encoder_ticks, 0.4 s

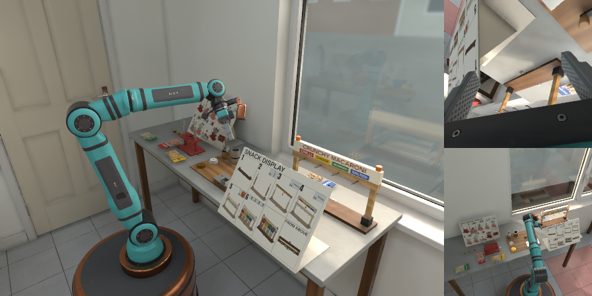R joints -7 -19 109 -30 83 26, 502 -62 270, 18 -48 -86, 33 85 -41, 98. Base. Camera 98 -1203 779, 27 87 -42, 95 -31 -2
1974,1837,3284,1703,2991,2340,98,0,0,2048

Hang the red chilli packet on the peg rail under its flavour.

1794,1781,3347,1743,2979,2363,98,0,0,2048
